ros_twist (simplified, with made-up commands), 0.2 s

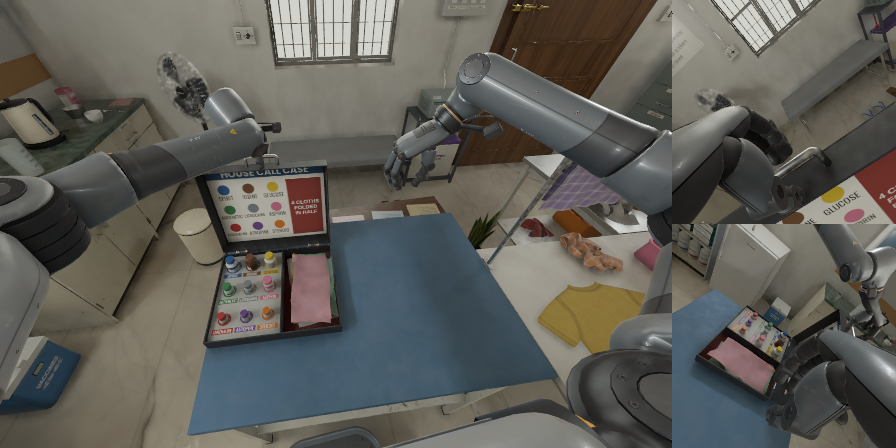R 561 -272 402, 0 0 -100, 13 99 0, 25, tips 17 26 124, 25 68 125, 6 68 125, -13 40 66. L 800 69 367, 13 -1 -99, -99 6 -13, 37, tips 17 -20 124, 26 -74 125, 6 -73 125, -13 -40 66. Base. Head -11 46. Camera 129 -16 748, 68 -14 -72, -20 -98 0

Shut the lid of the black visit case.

right_twist: {linear: {x: 0.000, y: 0.000, z: 0.000}, angular: {x: 0.00, y: 0.00, z: 0.00}}
right_gripper: {position: 0.025}
right_thumb: {thumb_x: 0.000, thumb_y: 0.000, thumb_z: 0.000}
right_index: {index_x: 0.000, index_y: 0.000, index_z: 0.000}
right_middle: {middle_x: 0.000, middle_y: 0.000, middle_z: 0.000}
right_ring: {ring_x: 0.000, ring_y: 0.000, ring_z: 0.000}
left_twist: {linear: {x: 0.000, y: 0.000, z: 0.000}, angular: {x: 0.00, y: 0.00, z: 0.00}}
left_gripper: {position: 0.036}
left_thumb: {thumb_x: 0.000, thumb_y: -0.011, thumb_z: 0.000}
left_index: {index_x: -0.001, index_y: 0.010, index_z: 0.000}
left_middle: {middle_x: 0.000, middle_y: 0.010, middle_z: 0.000}
left_ring: {ring_x: 0.000, ring_y: 0.000, ring_z: 0.000}
cmd_vel: {linear: {x: 0.000, y: 0.000}, angular: {z: 0.00}}
head: {pan: 0.00, tilt: 0.00}
